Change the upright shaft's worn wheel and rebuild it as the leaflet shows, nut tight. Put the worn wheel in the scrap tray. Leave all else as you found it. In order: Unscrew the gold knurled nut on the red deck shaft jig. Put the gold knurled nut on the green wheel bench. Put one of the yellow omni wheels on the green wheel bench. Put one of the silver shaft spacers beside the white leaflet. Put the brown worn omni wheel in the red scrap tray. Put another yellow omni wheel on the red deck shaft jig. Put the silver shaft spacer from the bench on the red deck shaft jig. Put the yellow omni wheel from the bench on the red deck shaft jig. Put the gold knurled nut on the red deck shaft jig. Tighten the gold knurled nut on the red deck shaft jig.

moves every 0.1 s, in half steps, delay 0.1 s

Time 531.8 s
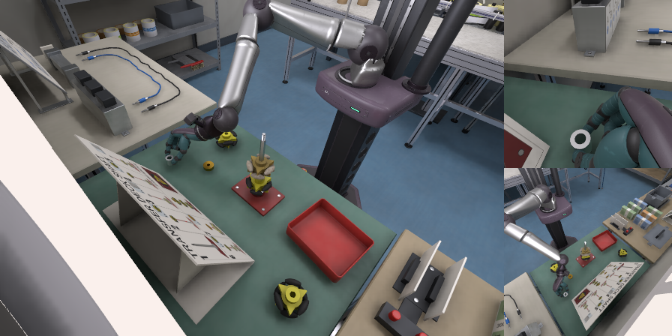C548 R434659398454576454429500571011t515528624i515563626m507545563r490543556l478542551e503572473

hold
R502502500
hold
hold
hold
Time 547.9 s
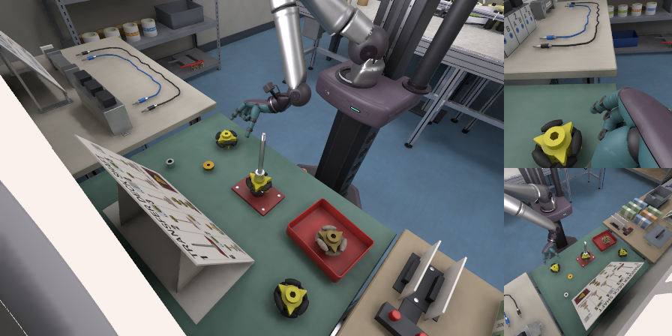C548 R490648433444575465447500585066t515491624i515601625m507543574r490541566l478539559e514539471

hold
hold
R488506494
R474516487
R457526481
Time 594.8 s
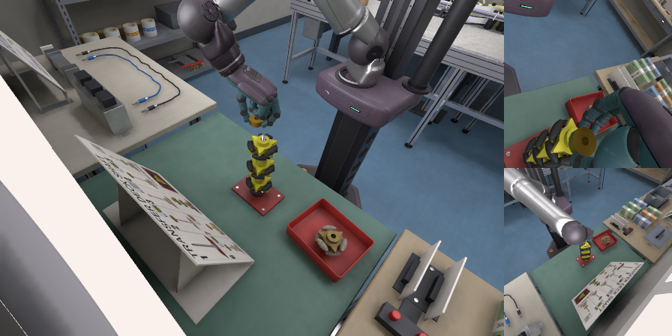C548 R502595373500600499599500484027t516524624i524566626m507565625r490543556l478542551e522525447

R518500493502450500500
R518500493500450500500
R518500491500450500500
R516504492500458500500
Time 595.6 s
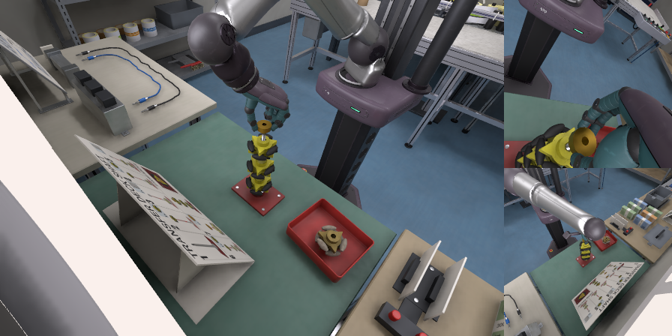C548 R507597371500600499595500531027t516524624i524566626m507565625r490543556l478542551e519531436

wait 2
R502506502
R502512502502500502500
R502518502t501521494
R502516502
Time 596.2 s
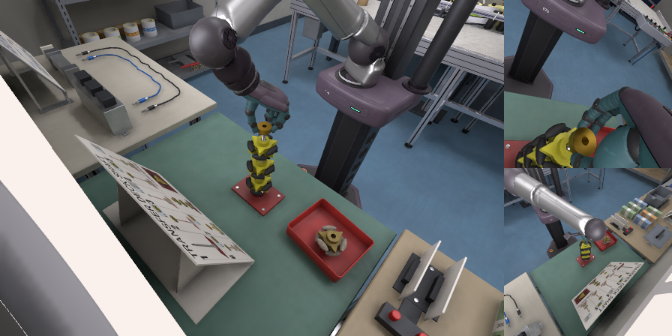C548 R507599371500600500595500531027t516524624i524566626m507565625r490543556l478542551e519531436

hold
R502504502
hold
hold
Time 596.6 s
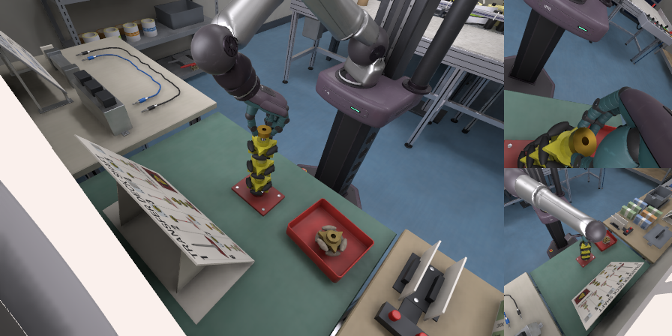C548 R507601371499600500595500531027t516524624i524566626m507565625r490543556l478542551e519531436

hold
R502502502t502530490i498483494m499487494
R500506502t502532489i498482494m499486494
R500510502t503534488i497481493m499484493
R498510502500502500500m499484494
R500506502500516500500
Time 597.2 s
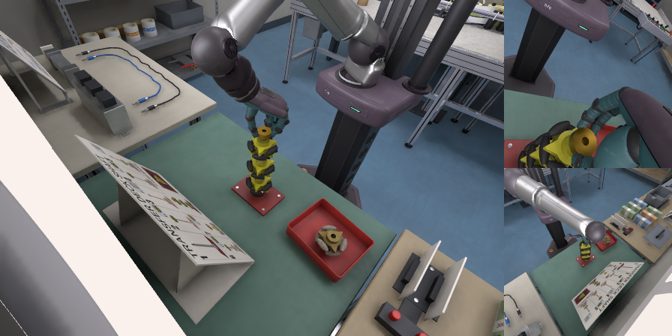C548 R507602371500600500595500531026t514524624i524565625m506565625r490543556l478542551e519532436

R500502502500538500500
R500502502498574500500
R498502502498604500500
R498502502498628502500
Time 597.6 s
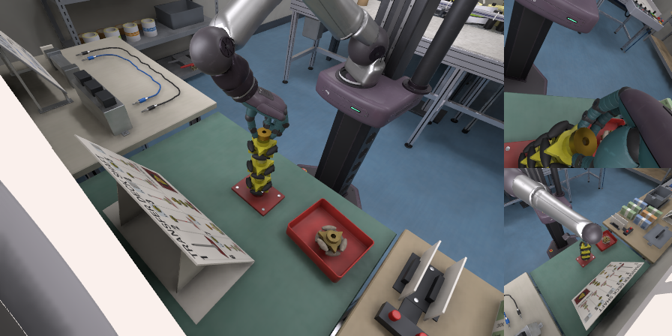C548 R507603370500600500600500507026t514524624i524565625m506565625r490543556l478542551e520529442

R498502502500638500500
R498500502498642500500
R498500502498642500500
R498502504498642500500
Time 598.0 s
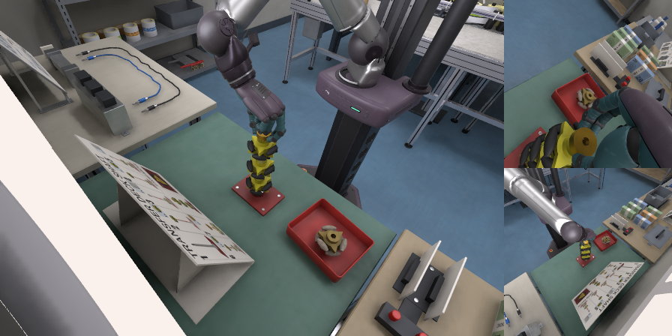C548 R507603370500600501583501444026t514524624i524565625m506565625r490543556l478542551e526520452

R498502504498642502500
R498502504500642502500t506534487
R500502506500638502500
R500502506500620502500
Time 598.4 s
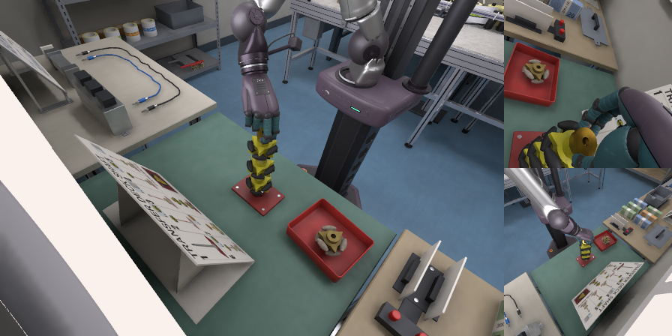C548 R507603370500600501519501402026t514524624i524565625m506564625r490543556l478542551e544507457

R500502506498600502500
R500502506498582502500
R502502506498574500500
R502502504500566500500
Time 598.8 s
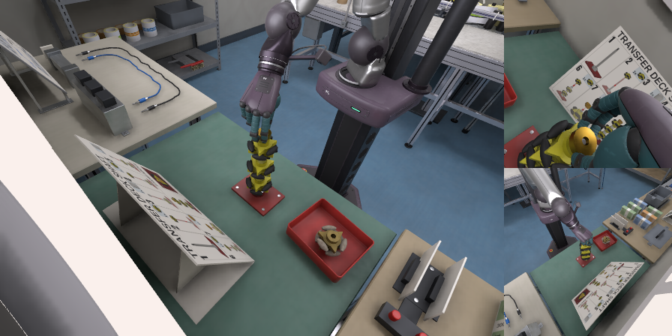C548 R506603370500600500454500411025t516524624i524565625m506564625r490543556l478542551e565498448

R502502504500560500500e559492454
R502502504500556502500
R502502504500554502500
R502502504500556500500
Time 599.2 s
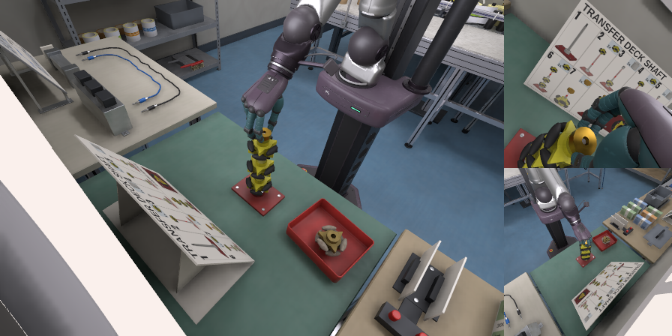C548 R506603370500600500426500432025t516524624i524565625m506564625r490543556l478542551e574497441

R502502504502564500500
R502502504502574500500e536506451
R502502504502580502500
R502502504502596502500
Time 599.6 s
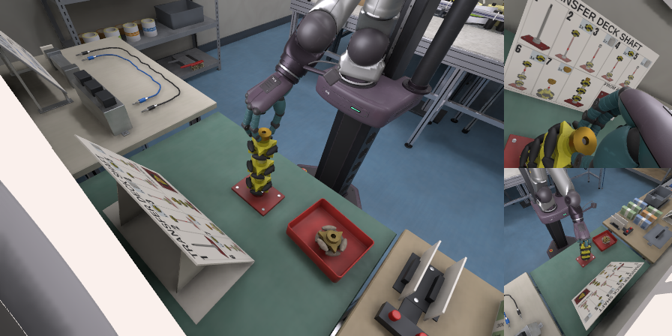C548 R506603371501600500409501458025t515525624i524566625m506565625r490543556l478542551e579497435

R502502504502614502500
R502502504502630502500
R502502502502638502500
R502502502500640502500
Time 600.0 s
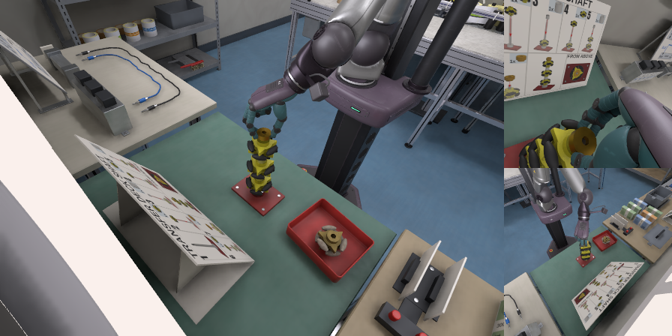C548 R506603371500600500403500525025t516524624i524565625m506564625r490543556l478542551e582502420

R502502502500640500500
R502502502500640500500
R502502502500640498500
R502502502500642498500
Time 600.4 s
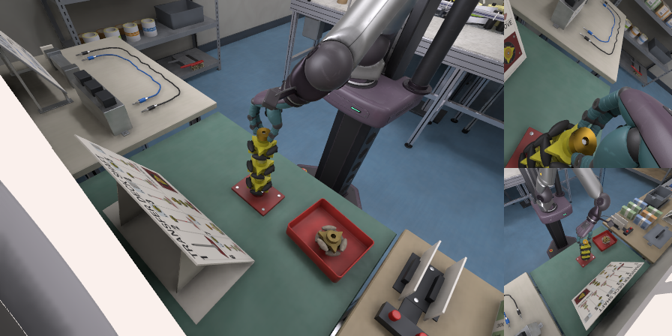C548 R507603371499600499441500581025t515524624i524565625m506564625r490543556l478542551e580509406

R502502502500640498500
R500502500500614498500
R500500502502570498500
R500500502
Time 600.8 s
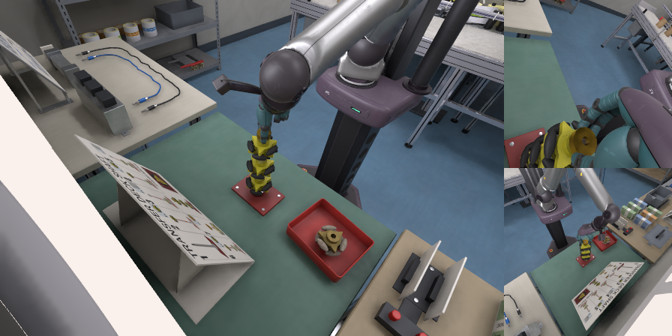C548 R507603371499600500520500598025t515524624i524565625m506565625r490543556l478542551e569522394

hold
hold
hold
Rt503524493i498486496m500489496
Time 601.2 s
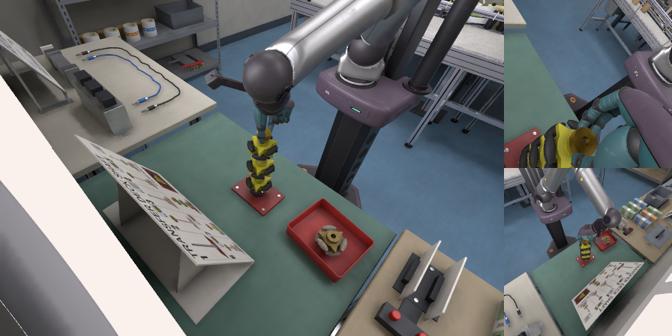C548 R507603371500600501527499596027t515524624i524566626m506565626r490543556l478542551e568522393

Rt501507499i499496499m500497499
R500500502498498500500t500499500i500501500m500501500
R500500502498488500500t500497500i500503500m500503500
R500500502500452500500t500496500i500505500m500506500
R500500504500410500500t500491500i500511500m500511500r500500503l500500503
R500498504500376500500t500495500i500508500m501510500r500498506l501498505
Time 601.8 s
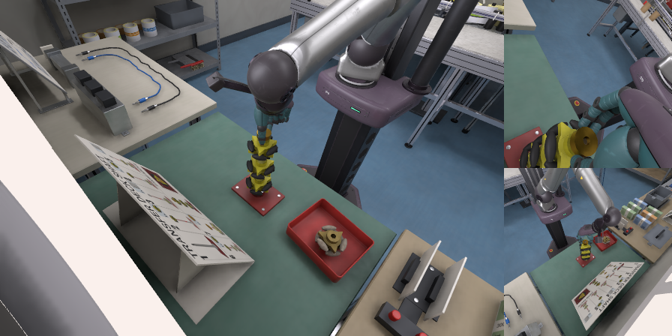C548 R506603371500600500514500599035t515520624i524570626m506570626r490543556l478542551e570522394

R502496504500360500500t500498500m501505500r500499504l500499503
R502496502502356500500i499500500r500498505l501498504
R502498502502356502500t500501500m500499500r500499504l500499504
R502498500500356502500r500498503l501499503
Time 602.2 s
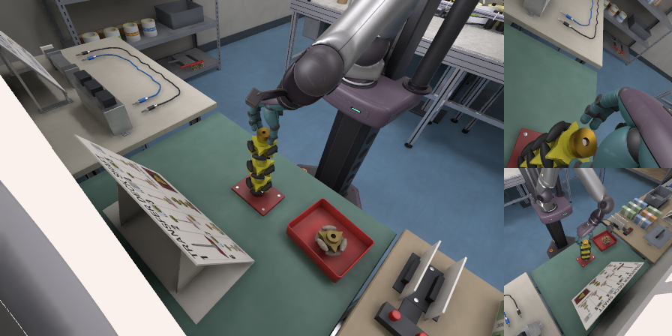C548 R506603371500600500434500575045t515516624i523577626m506577626r490541563l479539557e581509407

R502498502500354500500r500500502l500500502
R502498502500354500500r500500502
R502498502500358500500
R502498502500378502500
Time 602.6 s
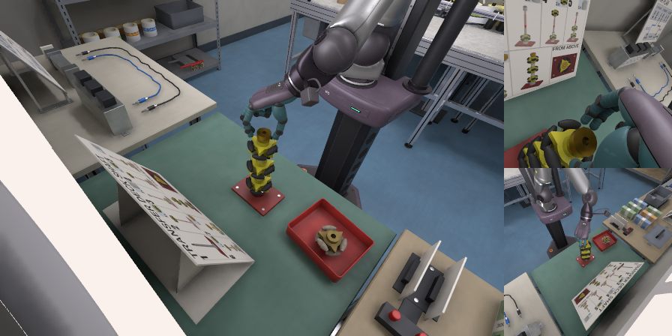C548 R506603371501600501401501513045t515517624i523576626m506577626r490540566l478539559e583501421

R504498502498400502500
R502498502498418502500
R500498504498426500500
R498496504498432500500
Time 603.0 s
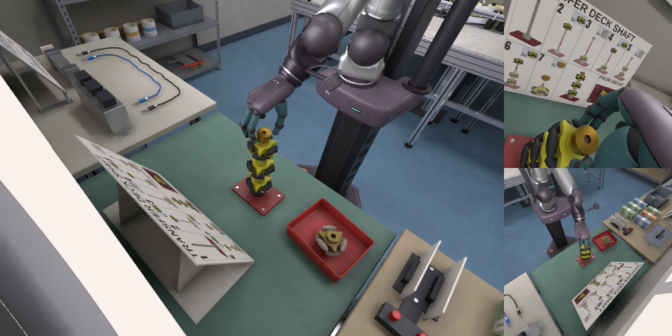C548 R507603371500600501410501457045t515517624i523576626m506577626r490540566l478539559e580498434

R498496504498436500500
R498496504498440502500
R500496502498442502500e455502539
R500498502500440500500
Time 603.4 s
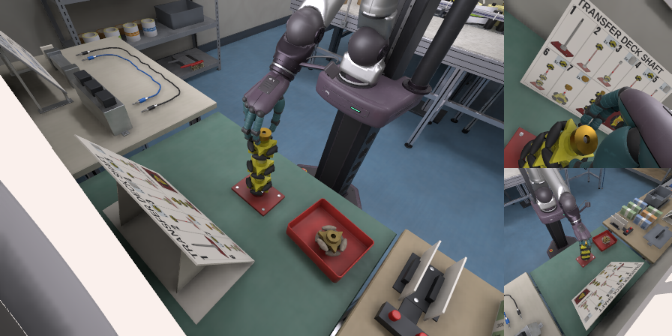C548 R507603371500600501431501428045t515517624i523576626m506577626r490540566l478539559e573497442

R500498500500430500500
R500498500500420500500
R500496500498410500500
R500496502498394500500
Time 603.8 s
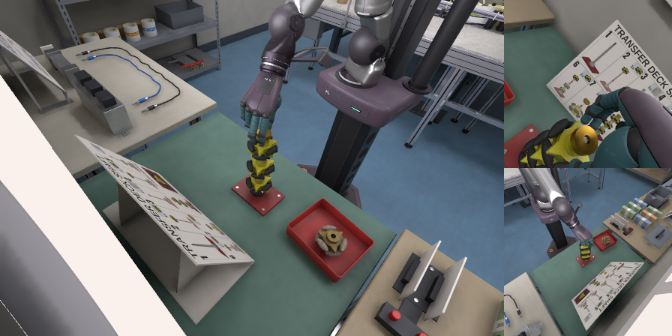C548 R507603371500600502464501407045t515517624i523576626m506577626r490540566l478539559e564498448

R502496502498378498500
R500498502498364498500
R500500504498358498500
R500502504500356498500
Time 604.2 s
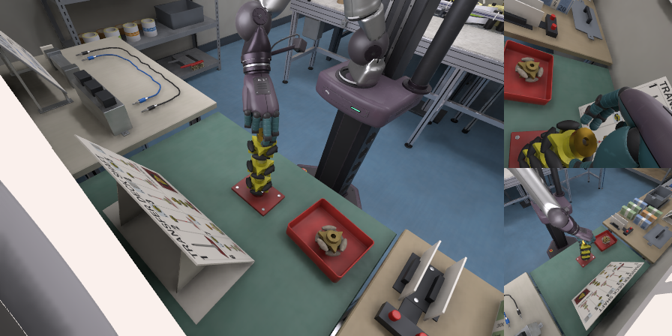C548 R507603370499600500540500408045t515517624i523576626m506577626r490540566l478539559e541508454

R500502506502356500500e395584451
R502502506502356500500
R502502504502356500500
R502502504504354500500
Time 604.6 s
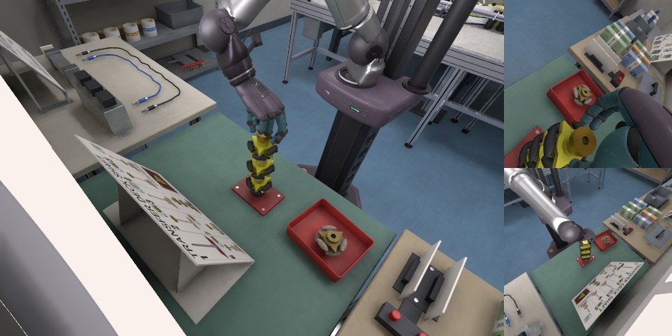C548 R507603370499600498594500466045t515517624i523576626m506577626r490540566l478539559e526521446

R500502504504360500500
R500502502506396500500
R500502502504440500500
R502500502504476502500
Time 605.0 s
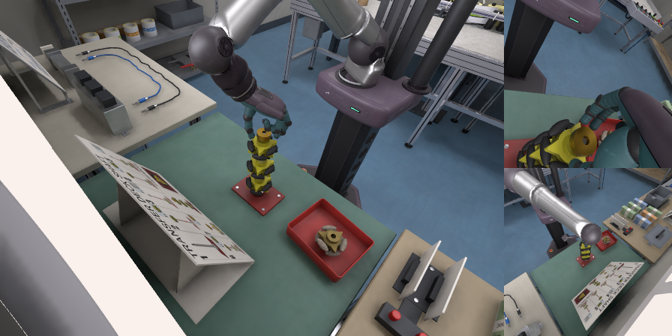C548 R507603370500600499596500528045t515517624i523576626m506577626r490540566l478539559e521530435

hold
R502500502
hold
hold
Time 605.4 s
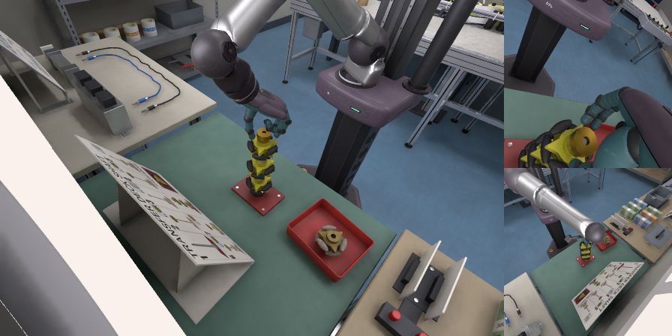C548 R507603371500600500595500531045t515517624i523576626m506577626r490540566l478539559e521530434

hold
R502500504
hold
hold
R500500502
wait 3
R502498502500502500500t500505500i500494500m500494500
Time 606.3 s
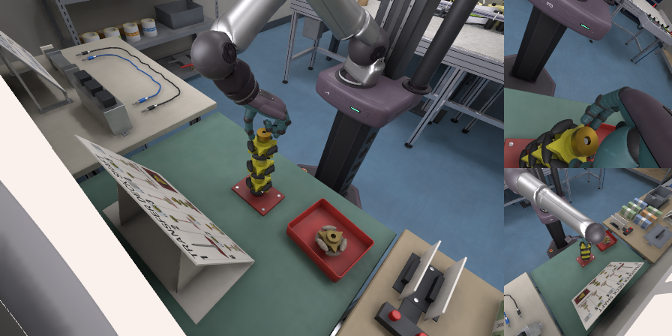C548 R507603371500600500595500531045t515517624i523576626m506577626r490540566l478539559e521530434

R502496502
R502496502500504500500t500505500i500494500m500494500
Rt500504500i500494500m500494500
R502498502500504500500t500504500i500494500m500494500
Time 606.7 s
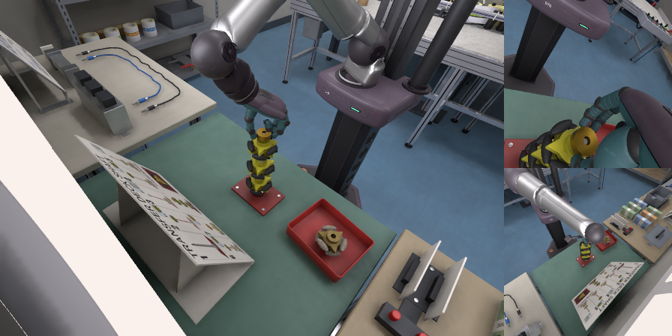C548 R507603371500600500595500530032t515522624i523569626m506569626r490540566l478539559e521530434

R502498502500504500500t500501500i500494500m500494500
Rt501507499i500496499m500496499
R500500502500504500500t502520495i499491497m500491496r500500497l501500498
Rt503532489i498486495m499486493
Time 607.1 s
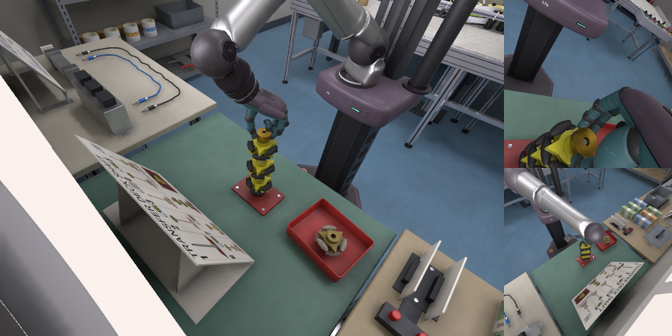C548 R507603371500600500596500528029t515523625i524566626m506567626r490540566l478539559e521529434

R500498500500512500500t503534487i498484494m499484492r500500497l501500497
R502498500498548500500t503534487i498482494m499482492r500500497
R502498500498590500500r500500497l500500498
R502498500498622500500r500500497l500500498
